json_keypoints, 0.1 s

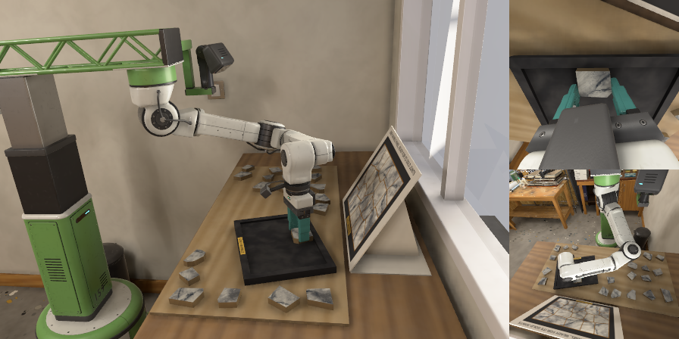R 755 -161 45, -1 1 -100, 43 -90 -1, 60. Base. Camera 809 -1149 605, -16 92 -35, 99 14 -7
{"arm": {"points": [756.0, -161.5, 165.2, 738.1, -124.5, 45.6, 772.6, -196.7, 44.9]}, "base": [0.0, 0.0, 0.000]}

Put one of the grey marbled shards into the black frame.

{"arm": {"points": [756.1, -161.5, 164.8, 736.1, -120.1, 45.2, 774.9, -201.3, 44.4]}, "base": [0.2, -0.1, 0.000]}
